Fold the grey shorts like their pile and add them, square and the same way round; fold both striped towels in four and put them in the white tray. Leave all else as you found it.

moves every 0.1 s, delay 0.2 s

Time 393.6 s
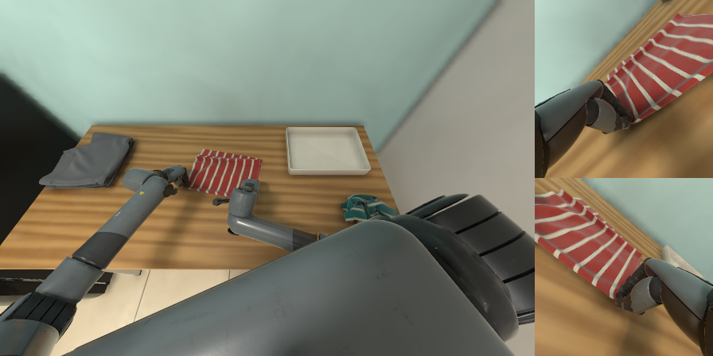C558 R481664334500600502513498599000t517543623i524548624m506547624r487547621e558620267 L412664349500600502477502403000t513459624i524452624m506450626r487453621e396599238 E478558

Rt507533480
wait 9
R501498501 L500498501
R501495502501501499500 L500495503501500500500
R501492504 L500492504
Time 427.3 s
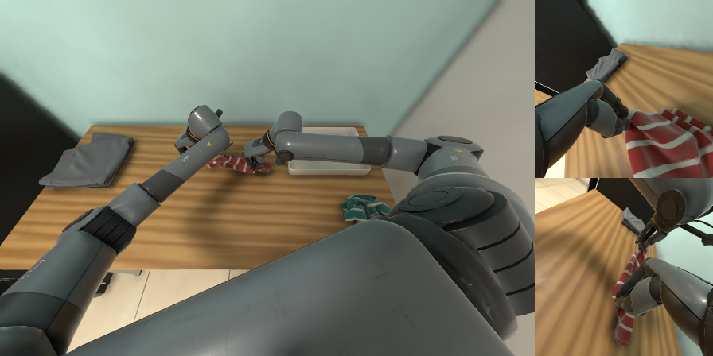C558 R488633349500600500403500525000t516537624i524550625m506550626r487548621e595575311 L431633364500600500597500475000t513461623i524449625m506446626r487453621e417588275 E478558

R496513485 L497513486
R496513486 L496513485
R496513485 L496513486
R496512485 L497513486
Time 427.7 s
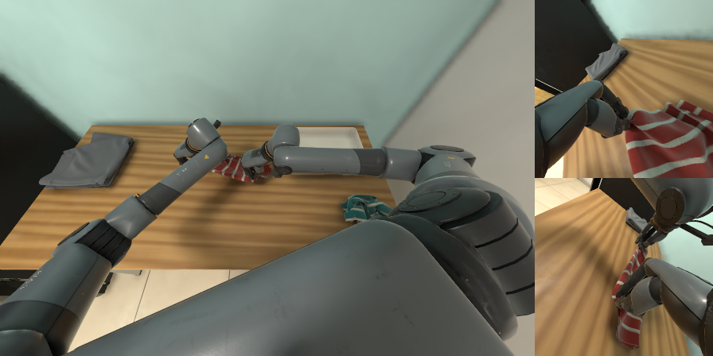C558 R487640342500600500403500525000t516537624i524550625m506550626r487548621e594581307 L429640357500600500597500475000t513461623i524449625m506446626r487453621e413593268 E478558

R497513486 L496513485499500500500
R497513486 L496513486
R497513486 L496513486
R496513485 L497513486
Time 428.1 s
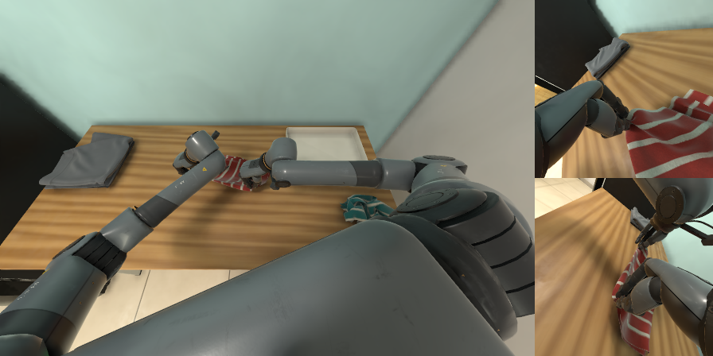C558 R485645336500600500403500525000t516537624i524550625m506550626r487548621e594584305 L427645351500600500597500475000t513461623i524449625m506446626r487453621e411596264 E478558

R496513485 L497513486
R496512486 L496513486e492503488
R497512486 L496513486
R497512486 L497512486
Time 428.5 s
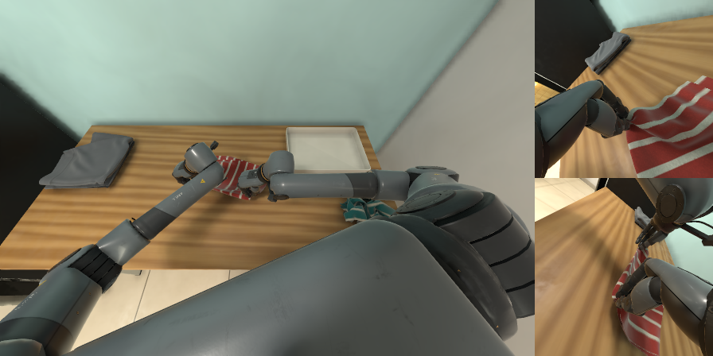C558 R483651329500600500403500525000t516537624i524550625m506550626r487548621e592590301 L426651344500600500597500475000t513461623i524449625m506446626r487453621e408599257 E478558

R496511486e497507494 L496511486
R497511486 L497511486
R497510488 L497510488
R498510491 L498510491
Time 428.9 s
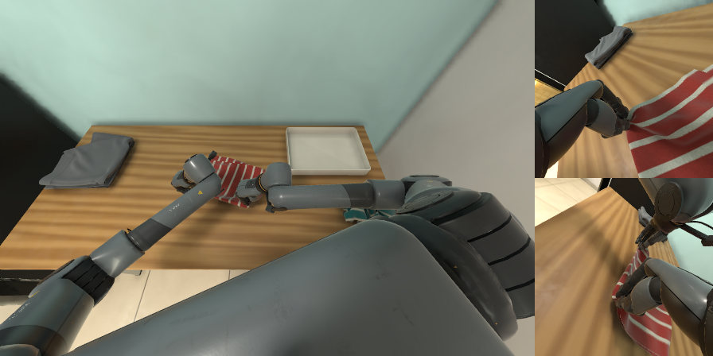C558 R482657323500600500403500525000t516537624i524550625m506550626r487548621e591594298 L424657338500600500597500475000t513461623i524449625m506446626r487453621e406601252 E478558

R499509495 L499510495
R500509499 L500509499
R500508501 L500507501
R500506501 L500506501
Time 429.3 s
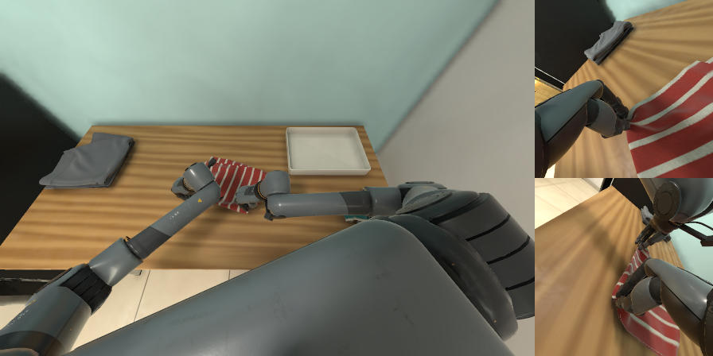C558 R481660321500600500403500525000t516537624i524550625m506550626r487548621e590596296 L423661336500600500597500475000t513461623i524449625m506446626r487453621e406602250 E478558

R500504501 L500504501
R500503501 L500503501
hold
L500500500
